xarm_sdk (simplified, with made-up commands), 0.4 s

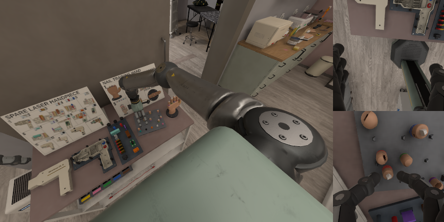R 623 -152 44, -11 2 -99, -98 18 11, 25, tips 0 -22 145, 23 103 129, 0 20 146, -23 103 129. L 427 340 390, 0 0 -100, 0 -100 0, 126, tips 0 76 145, 23 -74 147, 0 -74 147, -23 -74 147. Base. Head -35 53. Camera 117 -41 745, 49 -34 -80, -57 -82 0
right.set_servo_cartesian([623.3, -151.6, 44.2, 173.5, 0.0, -100.5])
right.set_gripper_position(165)
right.move_thumb(0.0, -21.7, 144.8)
right.move_index(23.0, 102.8, 128.9)
right.move_middle(0.0, 20.5, 146.3)
right.move_ring(-23.0, 102.8, 128.9)
left.set_servo_cartesian([427.0, 339.8, 390.1, 179.9, 0.1, 0.0])
left.set_gripper_position(850)
left.move_thumb(0.0, 75.8, 144.9)
left.move_index(23.0, -74.1, 146.5)
left.move_middle(0.0, -74.1, 146.5)
left.move_ring(-23.0, -74.1, 146.5)
base.move(0.0, 0.0, 0.0)
head.move(-34.9, 53.1)

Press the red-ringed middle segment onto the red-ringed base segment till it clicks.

right.set_servo_cartesian([623.8, -151.8, 33.6, 173.7, 0.0, -100.5])
right.set_gripper_position(153)
right.move_thumb(0.0, -19.7, 144.8)
right.move_index(23.0, 102.8, 128.8)
right.move_middle(0.0, 19.5, 146.3)
left.set_servo_cartesian([426.9, 339.9, 390.1, 180.0, 0.0, 0.0])
base.move(0.0, -0.2, 0.0)
